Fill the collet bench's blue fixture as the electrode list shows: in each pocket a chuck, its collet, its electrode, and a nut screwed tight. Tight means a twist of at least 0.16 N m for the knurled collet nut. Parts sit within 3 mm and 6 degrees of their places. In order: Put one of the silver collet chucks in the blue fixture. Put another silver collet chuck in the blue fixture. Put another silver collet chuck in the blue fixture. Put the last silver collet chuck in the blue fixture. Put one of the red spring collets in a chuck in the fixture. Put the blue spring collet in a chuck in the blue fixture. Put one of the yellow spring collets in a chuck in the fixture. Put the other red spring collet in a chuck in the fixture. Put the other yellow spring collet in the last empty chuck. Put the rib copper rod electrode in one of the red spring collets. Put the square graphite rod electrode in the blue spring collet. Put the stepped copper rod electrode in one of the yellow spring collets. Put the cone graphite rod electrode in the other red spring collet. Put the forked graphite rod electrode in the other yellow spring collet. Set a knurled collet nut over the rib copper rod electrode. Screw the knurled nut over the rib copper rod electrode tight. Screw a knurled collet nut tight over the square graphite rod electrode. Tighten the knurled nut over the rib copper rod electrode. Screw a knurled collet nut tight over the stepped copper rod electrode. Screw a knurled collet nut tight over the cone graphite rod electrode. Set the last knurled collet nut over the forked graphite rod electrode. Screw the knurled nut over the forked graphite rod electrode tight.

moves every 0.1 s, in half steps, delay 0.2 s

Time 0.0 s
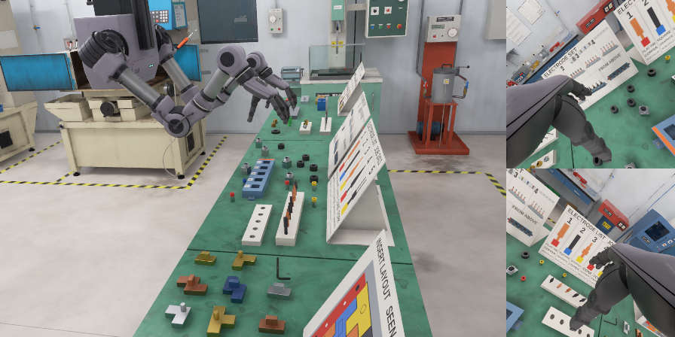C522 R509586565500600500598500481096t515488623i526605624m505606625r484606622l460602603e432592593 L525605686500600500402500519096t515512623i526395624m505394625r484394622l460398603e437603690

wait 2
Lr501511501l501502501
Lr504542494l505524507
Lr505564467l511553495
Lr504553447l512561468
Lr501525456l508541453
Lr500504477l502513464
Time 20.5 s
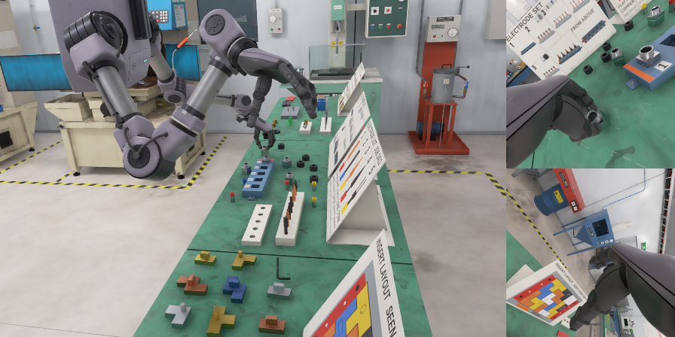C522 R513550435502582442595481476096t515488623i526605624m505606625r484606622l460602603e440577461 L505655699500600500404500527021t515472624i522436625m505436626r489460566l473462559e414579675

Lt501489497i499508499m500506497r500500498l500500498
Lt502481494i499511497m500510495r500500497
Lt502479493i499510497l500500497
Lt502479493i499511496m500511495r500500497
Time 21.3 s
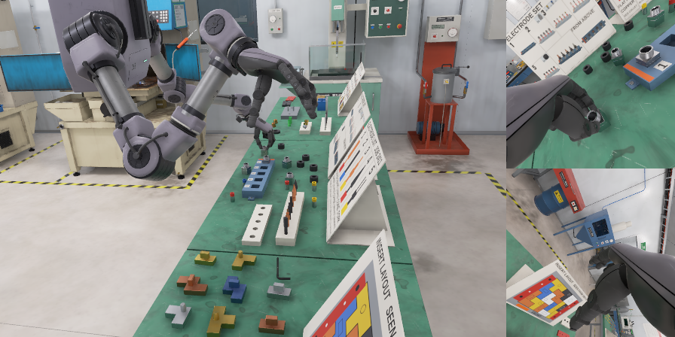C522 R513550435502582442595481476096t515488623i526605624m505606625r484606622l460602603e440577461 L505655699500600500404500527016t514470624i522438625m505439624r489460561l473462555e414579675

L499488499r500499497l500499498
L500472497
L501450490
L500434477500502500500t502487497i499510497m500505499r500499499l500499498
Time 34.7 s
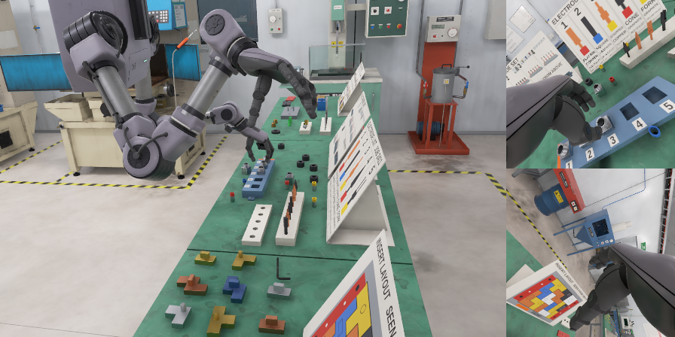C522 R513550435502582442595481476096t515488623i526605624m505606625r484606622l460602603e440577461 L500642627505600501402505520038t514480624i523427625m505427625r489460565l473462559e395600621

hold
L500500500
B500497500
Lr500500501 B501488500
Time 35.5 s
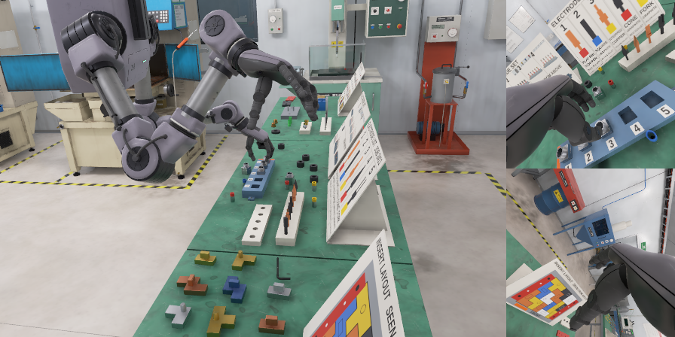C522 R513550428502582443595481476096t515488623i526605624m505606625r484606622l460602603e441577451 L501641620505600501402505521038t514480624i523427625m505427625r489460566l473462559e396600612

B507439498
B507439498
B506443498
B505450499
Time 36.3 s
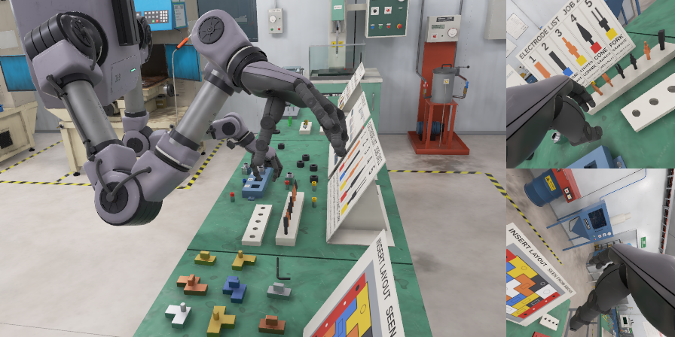C522 R516550381501582442595481475096t515488623i526605624m505606625r484606622l460602603e444577406 L506642572505600501402505522038t514480624i523427625m505427625r489460566l473462559e401600567

hold
hold
hold
hold
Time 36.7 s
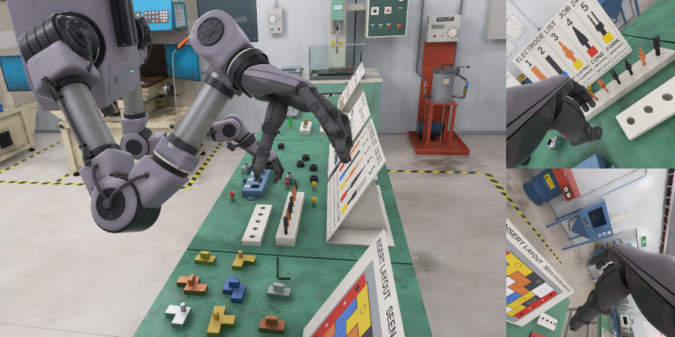C522 R516550379501582443595481475096t515488623i526605624m505606625r484606622l460602603e444577406 L506642571505600501402505522038t514480624i523427625m505427625r489460566l473462559e401600567

hold
L497494508500492500500
L494486520500482500500
L490486535499472501500
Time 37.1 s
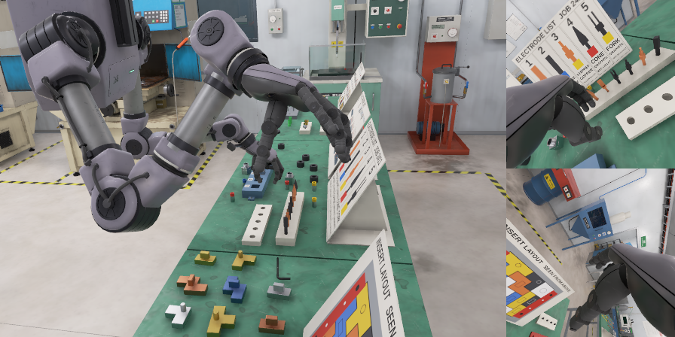C522 R516550379501582442595481475096t515488623i526605624m505606625r484606622l460602603e444577405 L506641571505600501402505521038t514480624i523427625m505427625r489460566l473462559e401600567

L486488551499466501500
L482490569500464500500
L477492582500462500500
L476494586499462501500
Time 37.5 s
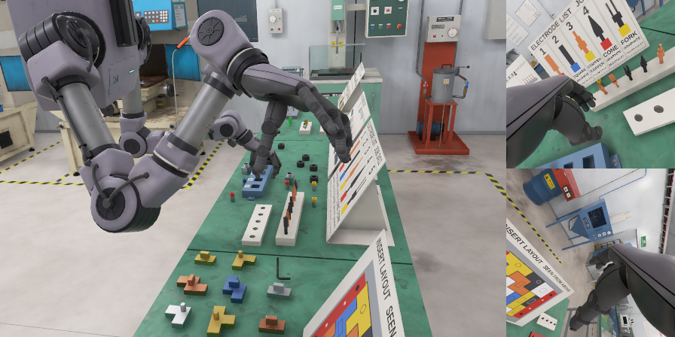C522 R516550379501582442595481475096t515488623i526605624m505606625r484606622l460602603e444577405 L504638580504600500400504499038t514480624i523427625m505427625r489460566l473462559e397599573

L475496588499462501500
L475500588501464501500
L475502591501462501500
L476504589499462501500
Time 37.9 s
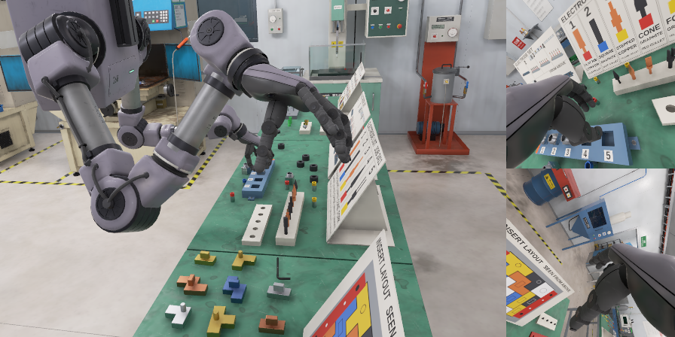C522 R516550379501582443595481475096t515488623i526605624m505606625r484606622l460602603e444577405 L498637598503600501404503471038t514480624i523427625m505427625r489460566l473462559e391594591

L475506588499462501500
L473510589501462501500
L475512588501462501500
L476516586500462500500
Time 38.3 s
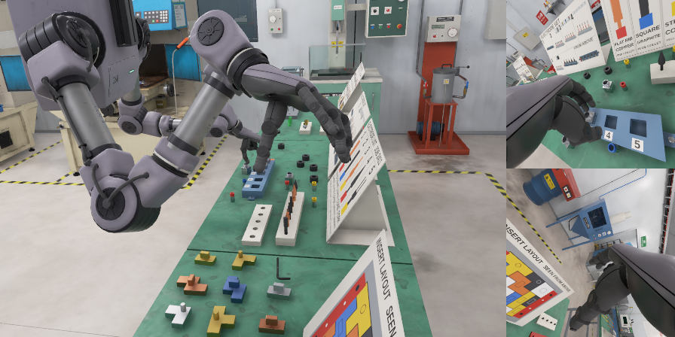C522 R516550379501582443595481475096t515488623i526605624m505606625r484606622l460602603e444577405 L493639618502600500416502446038t514480624i523427625m505427625r489460566l473462559e389586607

L477518582499464501500
L479522572499462501500
L484524561501462501500
L487526544501464501500
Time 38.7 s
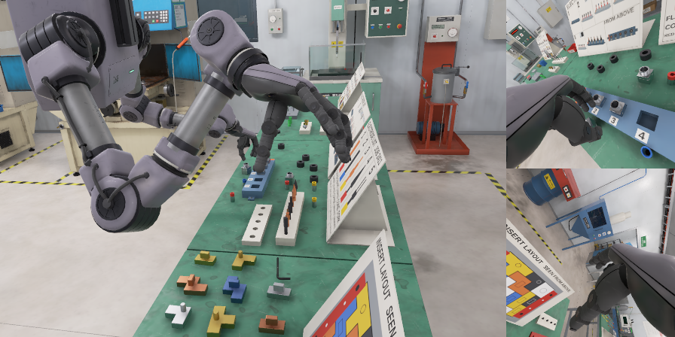C522 R516550379501582443595481475096t515488623i526605624m505606625r484606622l460602603e444577405 L488642636501600500434501425038t514480624i523427625m505427625r489460566l473462559e390580616

L492526531500464500500
L494522517500470500500
L499518507500478503500
L500510503500486503500
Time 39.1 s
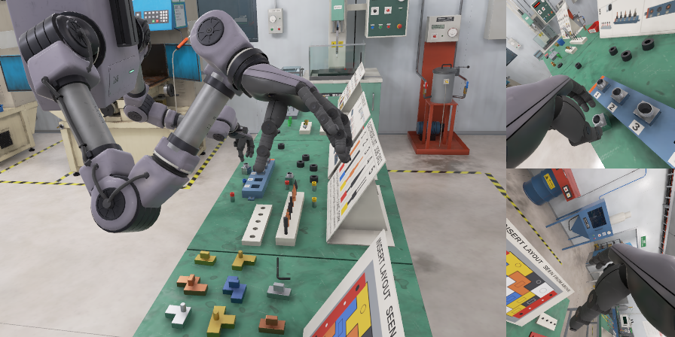C522 R516550379501582442595481475096t515488623i526605624m505606625r484606622l460602603e444577405 L485647645501600500457500410038t514480624i523427625m505427625r489460566l473462559e394583613

hold
hold
L499500499
hold
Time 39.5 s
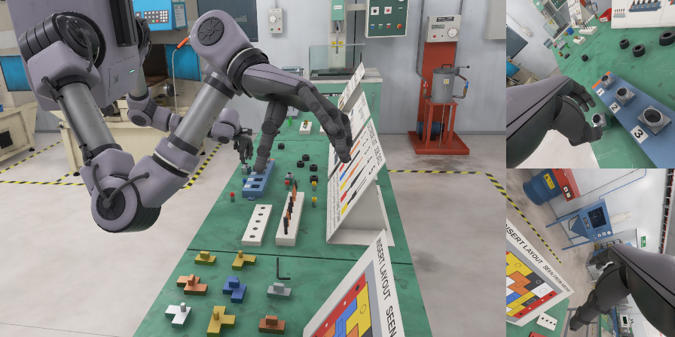C522 R516550379501582442595481475096t515488623i526605624m505606625r484606622l460602603e444577405 L485649645500600500465499406038t514480624i523427625m505427625r489460566l473462559e396585611

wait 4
L501500501
hold
hold
hold
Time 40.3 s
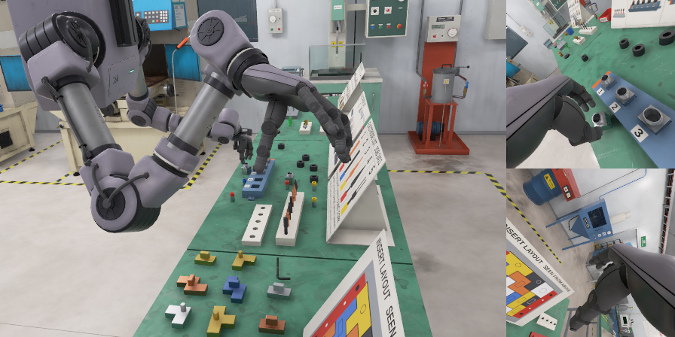C522 R516550379501582442595481475096t515488623i526605624m505606625r484606622l460602603e444577405 L485649645500600500464500407038t514480624i523427625m505427625r489460566l473462559e396585611

L500508503501506499500
L499516504501512499500i500502500m500502500
L496524504500512500500t501496500i500505500m500505500
L499524504500510500500
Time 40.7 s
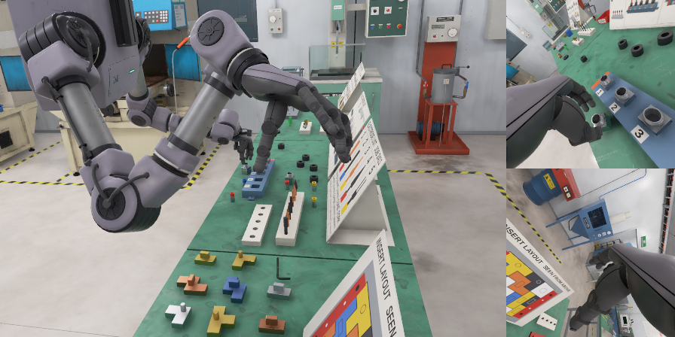C522 R516550379501582442595481475096t515488623i526605624m505606625r484606622l460602603e444577405 L485651646500600500460500408038t514480624i523427625m505427625r489460566l473462559e395585611

L500520503i500505500m500505500
L501514501t500497500i500505500m500505500
Li500505500m500505500
Lt500497500i500505500m500505500
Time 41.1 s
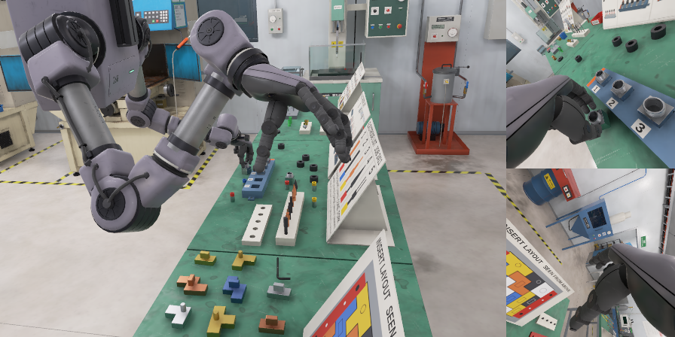C522 R516550379501582442595481475096t515488623i526605624m505606625r484606622l460602603e444577405 L485655647500600500456500410028t515476624i522433625m505433625r489460566l473462559e395586610

Lt500497501i500505500m500499500
Lt500497501i500505500m500498500
Lt500496500i500505500
Li500502499m500502499
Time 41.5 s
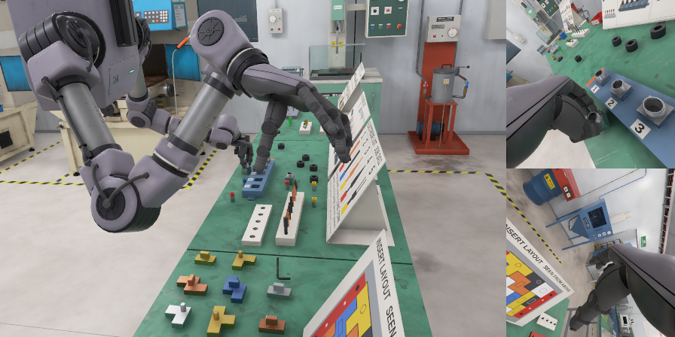C522 R516550379501582442595481475096t515488623i526605624m505606625r484606622l460602603e444577405 L485655647500600500456500410022t515473625i522439626m505434625r489460566l473462559e396586610

Lt500492497i500504498m500506498r500500498l500500499
Lt501488497i500506498m500508498r500500497l500500497
Lt501488496
Lt501486496i499507498m500507498r500500497
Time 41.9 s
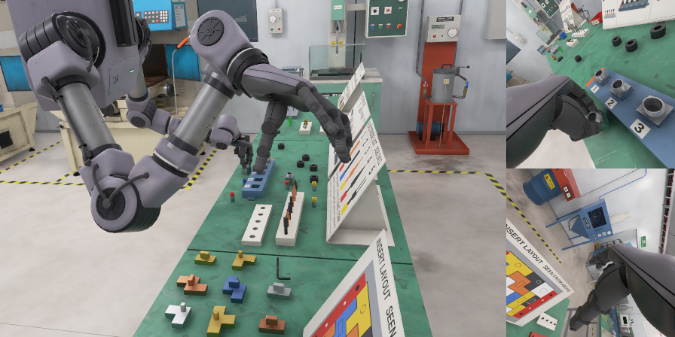C522 R516550379501582442595481475096t515488623i526605624m505606625r484606622l460602603e444577405 L485655647500600500456500410019t515472624i522440625m505436625r489460565l473462558e396586610

Lm500507497r500500497l500500498
Ll500500498
Lr500500497l500500498
Lt502486496i499509497l500499498
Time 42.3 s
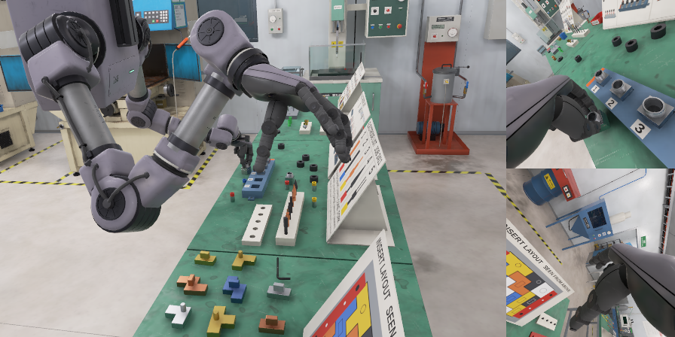C522 R516550379501582442595481475096t515488623i526605624m505606625r484606622l460602603e444577405 L485655647500600500456500410017t515470624i522439625m505438624r489460561l473462555e396586610

L500494500500506500500m500505499r500499497l500499498
L500486500500514500500
L497474497500524500500t502485496i499510497r500499498l500499498
L493464487500532500500t503483495i499511496m500506497r500499498
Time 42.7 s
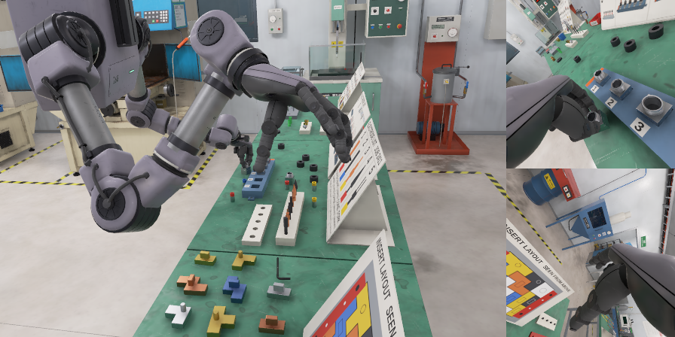C522 R516550379501582442595481475096t515488623i526605624m505606625r484606622l460602603e444577405 L485655646500600500452500412016t515470624i522440625m505438625r488459558l473461553e394585611

L486460469499536499500t503481494i499512496m500507497
L479462451499538499500t503480494m500508497r500499499l500499499
L477468435500540500500r500498499
L480474426500540500500
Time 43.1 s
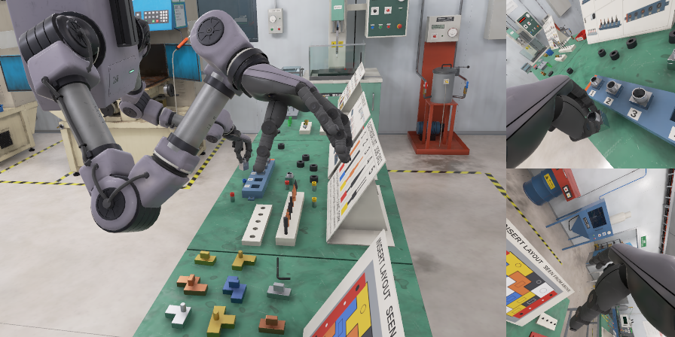C522 R516550379501582443595481475096t515488623i526605624m505606625r484606622l460602603e444577405 L482647640501600501431501427016t515470624i522440625m505439625r488458556l472460551e385576619

L496480422499538499500
L514486424497538500500
L535492431499538501500
L551496443500540500500
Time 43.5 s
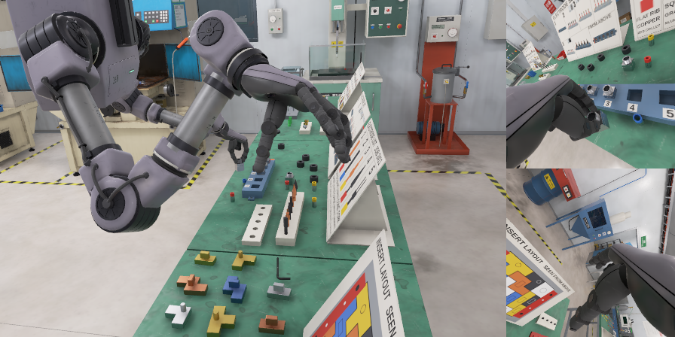C522 R516550379501582442595481475096t515488623i526605624m505606625r484606622l460602603e444577405 L480643624501600500413501450015t515469624i522440626m505438625r488457555l472460551e379575617

L555498459499538499500
L551500472499538499500
L547502479500540500500
L535504484500538500500
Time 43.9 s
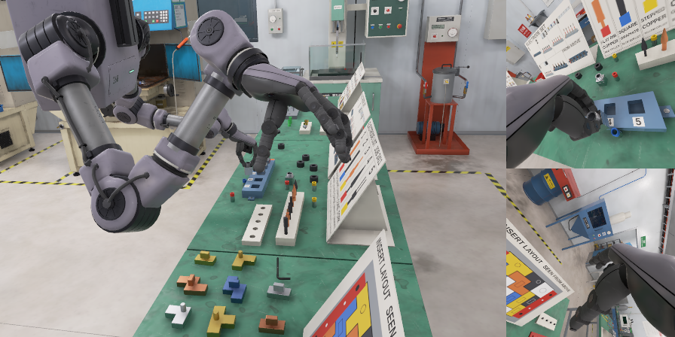C522 R516550379501582442595481475096t515488623i526605624m505606625r484606622l460602603e444577405 L492643614501600500403501477015t515469624i522440626m505438625r488457555l472460551e386583611

L525504489500532500500
L514504494500524500500
L508504497500516500500
L503502500499510501500
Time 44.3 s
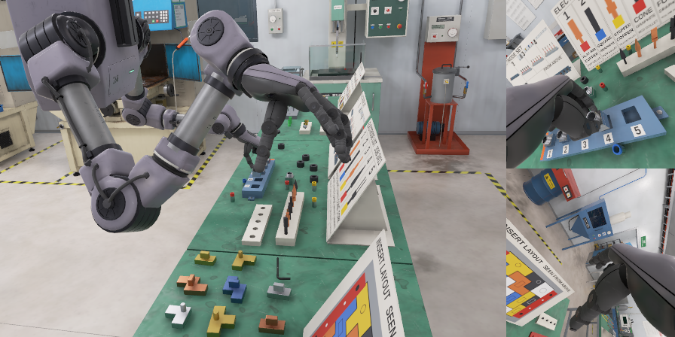C522 R516550379501582442595481475096t515488623i526605624m505606625r484606622l460602603e444577405 L497644611501600500400501501015t515469624i522440626m505438625r488457555l472460551e392584611

hold
hold
L500500500
hold
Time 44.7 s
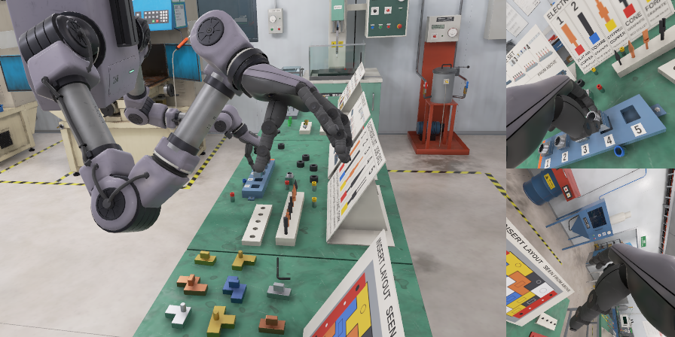C522 R516550379501582442595481475096t515488623i526605624m505606625r484606622l460602603e444577405 L498644611500600500400500505015t515469624i522440626m505438625r488457555l472460551e393583612

hold
hold
L500506500503496494500
L500514500506494492500
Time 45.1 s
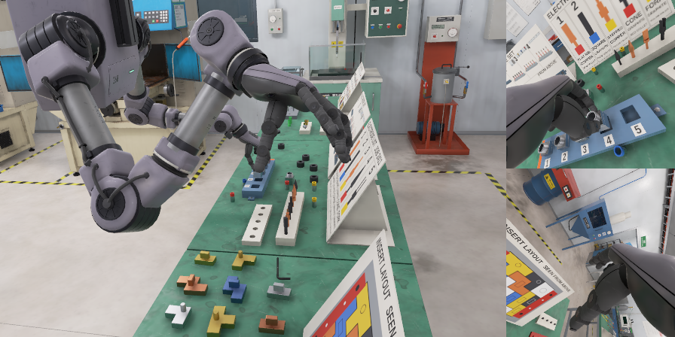C522 R516550379501582442595481475096t515488623i526605624m505606625r484606622l460602603e444577405 L498644611500600500400500505015t515469624i522440626m505438625r488457555l472460551e393583612

L499516499504494496500
L500510500t503482494i499513495m500509496
L501504501501500499500
L500504500
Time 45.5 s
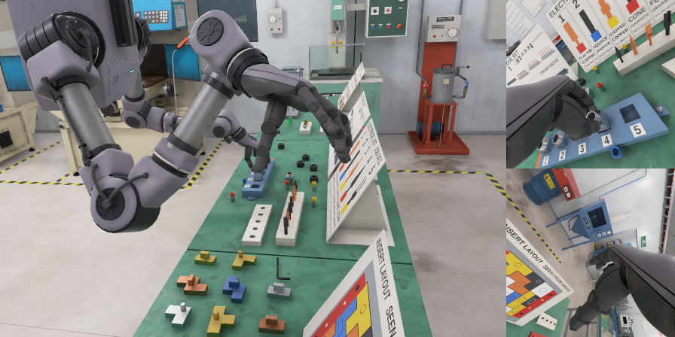C522 R516550379501582442595481475096t515488623i526605624m505606625r484606622l460602603e444577405 L498647611503600502400503502015t515469624i522440626m505438625r488457555l472460551e392586608

L500506500
L500506500
hold
hold
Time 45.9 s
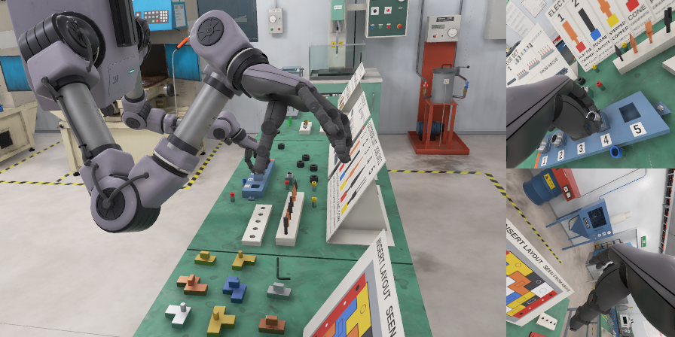C522 R516550379501582442595481475096t515488623i526605624m505606625r484606622l460602603e444577405 L498649612504600503400504502015t516470624i522440625m505439625r488457555l472460551e392587607

hold
L501506501
L500512500
L501514499
L500510500
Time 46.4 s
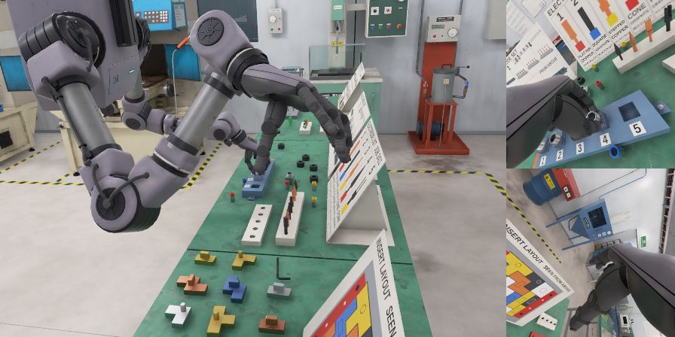C522 R516550379501582442595481475096t515488623i526605624m505606625r484606622l460602603e444577405 L498650612504600503400504502015t516470624i522440625m505439625r488457555l472460551e392587606

L500508500
hold
L500502500
Lt501481494
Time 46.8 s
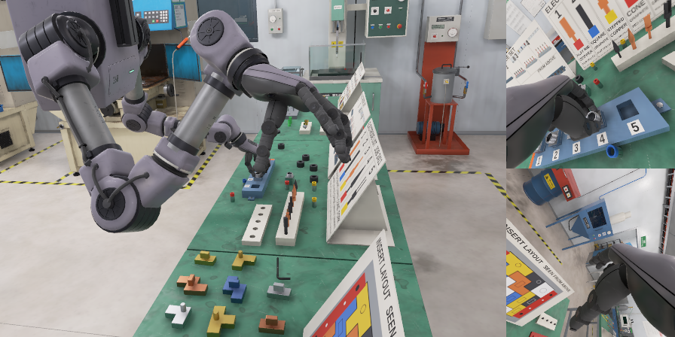C522 R516550379501582442595481475096t515488623i526605624m505606625r484606622l460602603e444577405 L498652611504600503400504502015t516470624i522440625m505439625r488457555l472460551e393588605

hold
hold
L500500500500498500500t501490497i500506498m500504498
Lt501500500i500500501m500501500
L500500500500498500500t501501500i500499500m500499500
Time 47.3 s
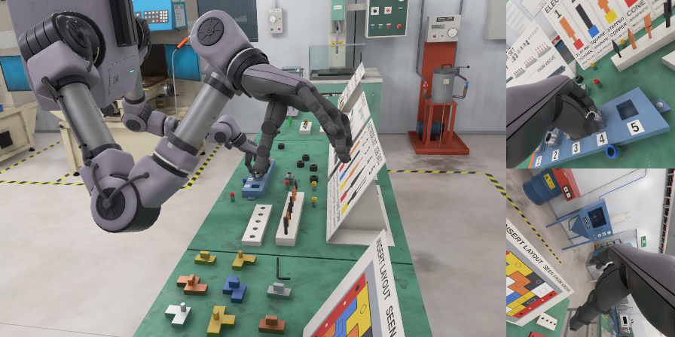C522 R516550379501582442595481475096t515488623i526605624m505606625r484606622l460602603e444577405 L498652611504600503400504502015t515470624i522440625m505439625r488457555l472460551e393588605

hold
Lt500500499i500499499m500499500
Lt500501500m500499500
Lt500505500i501495500m500495500
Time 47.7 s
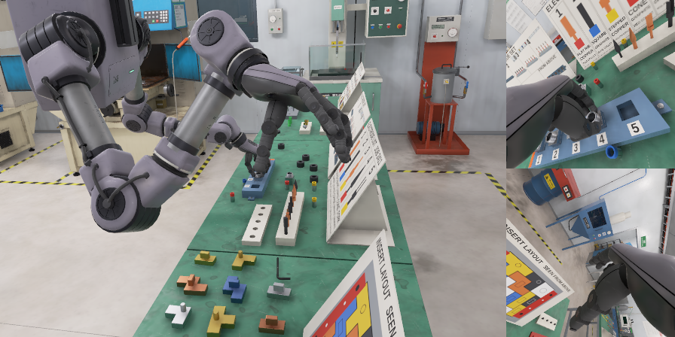C522 R516550379501582442595481475096t515488623i526605624m505606625r484606622l460602603e444577405 L498652611504600503400504501019t516472624i522438626m505437625r488457555l472460551e393588604

Lt500509500i501489500m500490499r500502504l500501504
Li501489500m500491500r500503506l501503505
L500488500500502500500t500504500r500501506l501502506
L501476501499506501500r500501506l500501505
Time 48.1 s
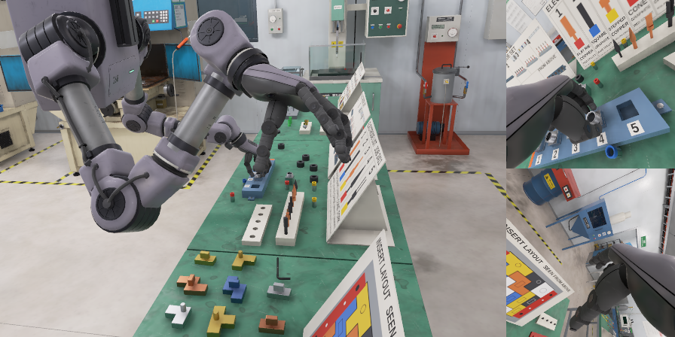C522 R516550379501582442595481475096t515488623i526605624m505606625r484606622l460602603e444577405 L498652611504600503400504501035t516479624i523429625m505428625r488459559l473461554e392588604

L518464504499510501500r500501505
L542458506499514501500l500500502
L572464510500514503500
L591480514500514503500l500500501
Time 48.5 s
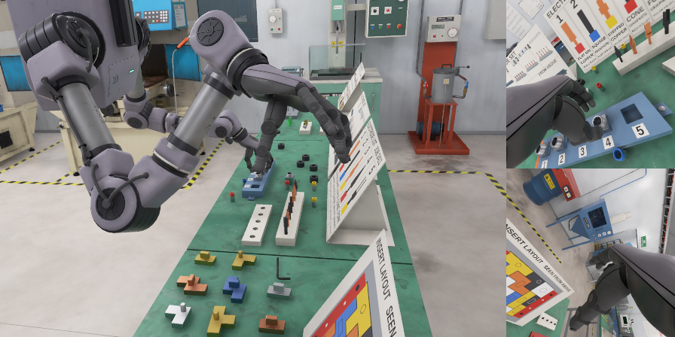C522 R516550379501582442595481475096t515488623i526605624m505606625r484606622l460602603e444577405 L502646612503600502400503508039t516480624i523426625m505427625r489460565l473462559e396586610

L592496513499514501500
L583508513499514501500
L568518511499516501500
L549522507499514501500
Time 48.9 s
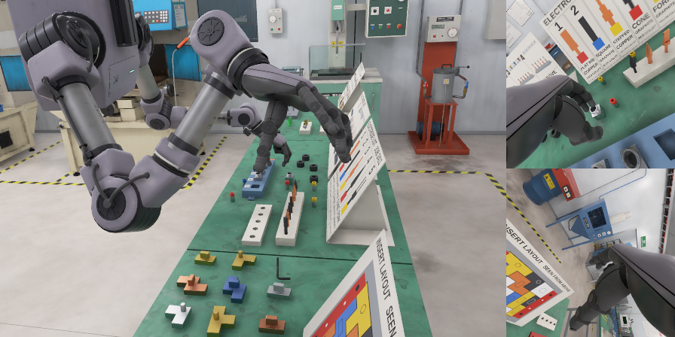C522 R516550379501582442595481475096t515488623i526605624m505606625r484606622l460602603e444577405 L521644615501600501402501518039t516480624i523426625m505427625r489460566l473462560e417589607

L528522503500512500500
L513520501500508500500
L503512500500504500500
hold
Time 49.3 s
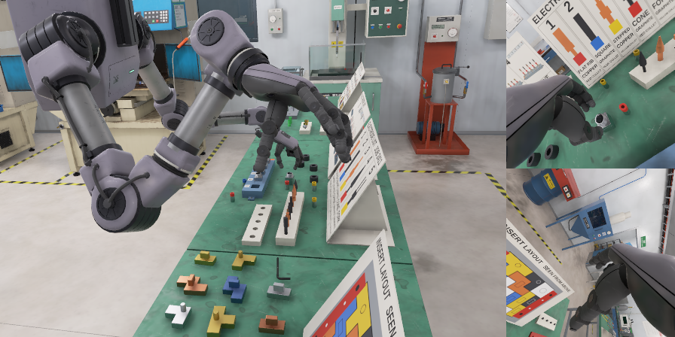C522 R516550379501582442595481475096t515488623i526605624m505606625r484606622l460602603e444577405 L528649616501600500404501527039t516480624i523426625m505427625r489460566l473462560e428588604

L500500500
hold
hold
L500510500501500501500
L499520499t499499500i500501500m500502500
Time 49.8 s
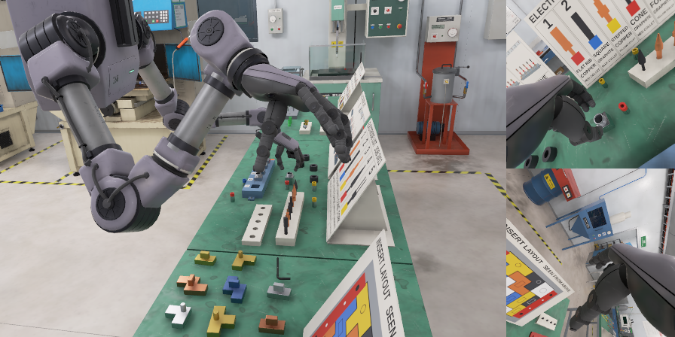C522 R516550379501582442595481475096t515488623i526605624m505606625r484606622l460602603e444577405 L528649616501600500404501528039t516480624i523426625m505427625r489460566l473462560e428588603

L500524497t499496500i500505500m500505500
L499524499
L499518499t500496500i500505500m500505500
L500512500t500496500i500505500m500505500
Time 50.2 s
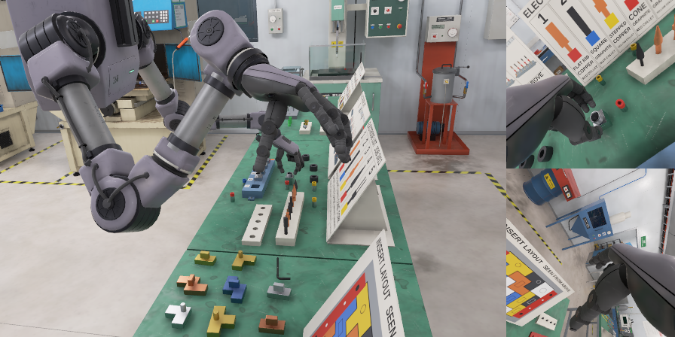C522 R516550379501582442595481475096t515488623i526605624m505606625r484606622l460602603e444577405 L528654616500600500404500528032t515477624i523430625m505431625r489460566l473462560e429589601

L500506500i500505500m500505500
Lt500496500i500505500m500505500
Lt500496500i500505500m500505500
Lt500496500i500500499m500505500
